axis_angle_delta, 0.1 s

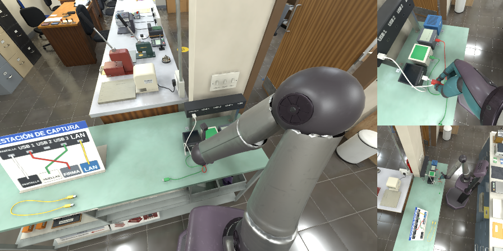R 406 173 1028, 38 52 -77, 33 -85 -41, 0, tips 16 36 124, 16 54 125, 6 45 63, -10 43 56, -22 42 51. Base. Camera 17 166 1685, 63 10 -77, 16 -99 0

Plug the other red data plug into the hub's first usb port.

position: 3.0 -2.0 0.7; rotation: 0.92 0.26 -0.29 18.9; thumb: 0.5 3.4 -1.7; index: 0.7 -3.3 -2.0; middle: 0.0 0.0 0.0; ring: 0.0 0.0 0.0; little: 0.1 -0.1 0.0
base: 0.0 0.0 0.0
